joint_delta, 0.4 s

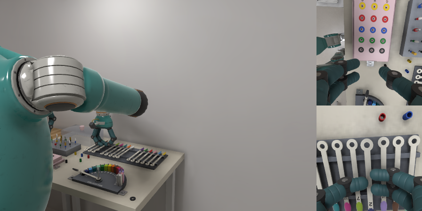R joints 74 28 -63 70 71 -89 -27, 524 -78 28, -1 -2 -100, 17 99 -2, 2, tips 0 -10 130, 12 9 131, -12 9 130. L joints 101 51 -88 125 -87 75 84, 331 79 143, 0 1 -100, 99 -16 0, 29, tips 0 24 146, 12 -22 147, -12 -22 147. Torso joints 483. Base. Camera -436 -586 474, 94 25 -23, 26 -96 1

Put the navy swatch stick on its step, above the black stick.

R514539508578529465412498t500504497i500496498m500498499 L500499500500500500501500t500501499i500500500m500500500
